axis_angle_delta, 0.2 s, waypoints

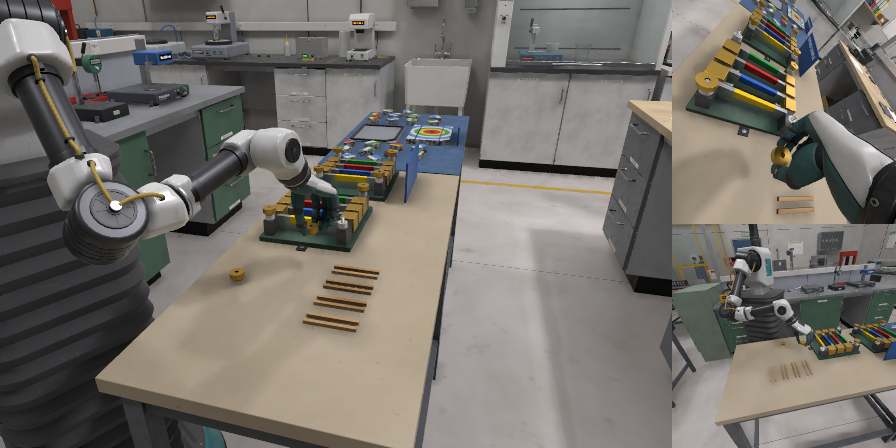R 411 -365 946, -1 -1 -100, 98 18 -1, 25, tips 15 25 124, 21 65 126, 4 65 126, -12 58 122, -28 61 109. Base. Camera -176 -1062 1381, 62 66 -43, 72 -69 -1

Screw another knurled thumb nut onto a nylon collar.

position: 3.8 0.3 1.6; rotation: 0.01 0.00 1.00 23.8; gripper: 1.0; thumb: 0.1 0.5 -0.1; index: -0.1 -0.4 -0.2; middle: 0.0 -0.2 -0.1; ring: 0.0 0.0 0.0; little: 0.0 0.0 0.0
base: 0.0 0.0 0.0
